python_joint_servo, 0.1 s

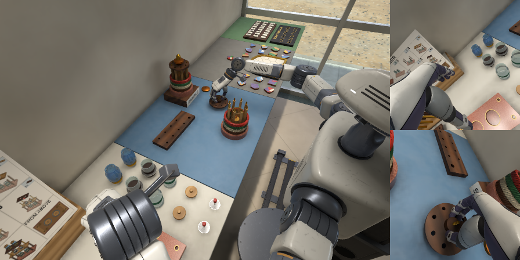R joints 75 54 -73 74 104 -63 -41, 638 -314 39, 0 0 -100, 58 81 0, 23, tips 15 27 124, 24 65 126, 5 65 125, -10 40 60, -21 40 54. L joints 8 94 36 105 95 -96 18, 412 471 329, 0 0 -100, -100 0 0, 96, tips 15 12 123, 21 -106 124, 4 -106 125, -13 -107 122, -28 -104 102. Torso joints 574. Base. Camera 181 495 792, 42 -53 -74, -80 -60 -3
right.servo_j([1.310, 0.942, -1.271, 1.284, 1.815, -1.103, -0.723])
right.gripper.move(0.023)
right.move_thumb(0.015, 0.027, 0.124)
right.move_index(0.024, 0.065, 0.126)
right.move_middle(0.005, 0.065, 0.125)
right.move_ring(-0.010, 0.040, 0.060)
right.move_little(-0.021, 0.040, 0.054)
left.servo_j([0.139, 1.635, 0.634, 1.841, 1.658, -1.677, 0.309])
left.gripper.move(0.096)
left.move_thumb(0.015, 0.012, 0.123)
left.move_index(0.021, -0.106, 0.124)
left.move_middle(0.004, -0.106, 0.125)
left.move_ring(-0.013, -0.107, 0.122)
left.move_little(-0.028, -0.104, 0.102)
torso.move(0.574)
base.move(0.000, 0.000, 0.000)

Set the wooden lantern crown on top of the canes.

right.servo_j([1.417, 0.949, -1.289, 1.292, 1.836, -1.178, -0.680])
right.gripper.move(0.009)
right.move_thumb(0.019, 0.058, 0.112)
right.move_index(0.021, 0.047, 0.120)
right.move_middle(0.005, 0.051, 0.119)
right.move_ring(-0.010, 0.041, 0.057)
right.move_little(-0.021, 0.041, 0.052)
left.servo_j([0.139, 1.633, 0.633, 1.842, 1.657, -1.678, 0.309])
